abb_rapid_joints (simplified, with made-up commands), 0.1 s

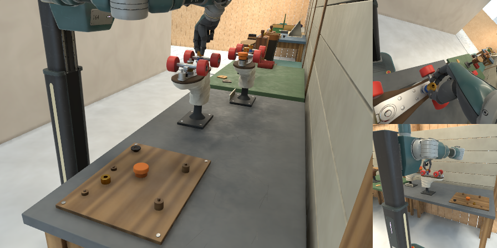R joints 85 17 -82 81 117 -79 -65, 480 106 1038, 0 1 -100, -60 80 0, 20, tips 15 28 124, 24 63 126, 6 63 126, -10 41 66, -21 39 59. Torso joints 733. Base. Camera 814 -921 1199, -32 86 -40, 93 36 5
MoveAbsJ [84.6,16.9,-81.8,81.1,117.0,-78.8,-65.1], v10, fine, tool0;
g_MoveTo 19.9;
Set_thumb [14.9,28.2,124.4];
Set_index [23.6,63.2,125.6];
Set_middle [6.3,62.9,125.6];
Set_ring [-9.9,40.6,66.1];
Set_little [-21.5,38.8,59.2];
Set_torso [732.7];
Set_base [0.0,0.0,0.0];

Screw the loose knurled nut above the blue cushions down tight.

MoveAbsJ [85.5,21.6,-83.8,88.6,112.7,-68.3,-49.1], v300, fine, tool0;
g_MoveTo 3.9;
Set_thumb [16.9,44.2,119.4];
Set_index [22.6,57.2,122.6];
Set_middle [6.3,55.9,121.6];
Set_ring [-9.9,40.6,64.1];
Set_little [-20.9,39.1,58.3];
Set_torso [733.8];
Set_base [-0.1,-0.1,0.0];
